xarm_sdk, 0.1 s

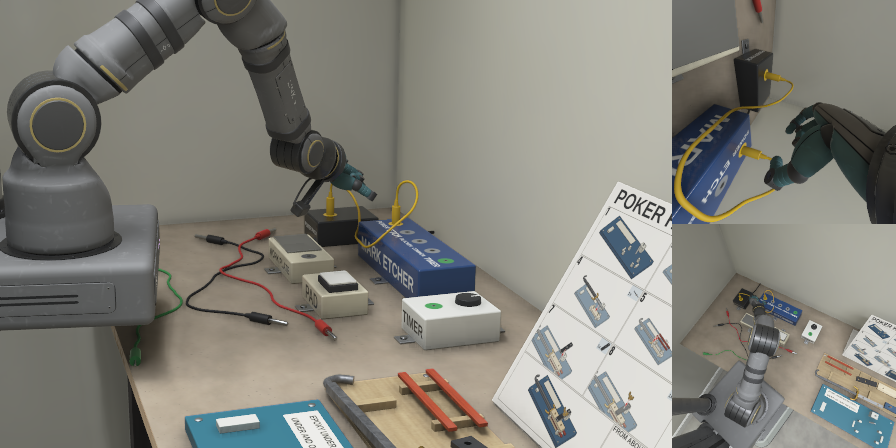R 509 347 117, 81 17 -56, -13 98 12, 23, tips 12 14 91, 13 64 91, 5 36 58. Base. Camera 222 -1377 558, 13 95 -27, 99 -13 1
arm.set_servo_cartesian([508.8, 347.0, 116.9, 167.9, 55.0, 177.3])
arm.set_gripper_position(247)
arm.move_thumb(11.6, 14.3, 90.7)
arm.move_index(13.5, 64.4, 91.3)
arm.move_middle(5.2, 36.3, 58.0)
base.move(0.0, 0.0, 0.0)

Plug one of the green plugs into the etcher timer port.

arm.set_servo_cartesian([449.1, 353.7, 135.1, 171.5, 38.3, 174.7])
arm.set_gripper_position(293)
arm.move_thumb(12.2, 11.5, 90.9)
arm.move_index(13.2, 67.2, 91.0)
arm.move_middle(5.2, 36.4, 61.5)
base.move(0.2, -0.2, 0.0)
